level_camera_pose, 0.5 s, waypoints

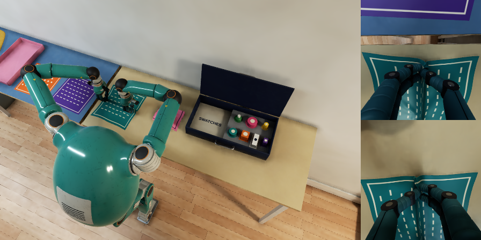R -359 1298 833, -1 100 0, -44 -1 -90, 0, tips 0 -9 146, 12 4 147, -12 4 147. L -528 1298 920, 0 100 -1, 45 1 89, 0, tips 0 6 146, 12 -5 147, -12 -5 147. Base. Camera 1329, -4 87 50, 100 4 0
R410824458499600500456499410000t500500500i500500500m500500500 L368825480500600499545501589000t500500500i500500500m500500500 B500500500

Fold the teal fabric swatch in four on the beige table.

R413801451500600501463500407000t500523487i500483491m500483491 L369801470500600500538500592000t500478487i500516492m500519490
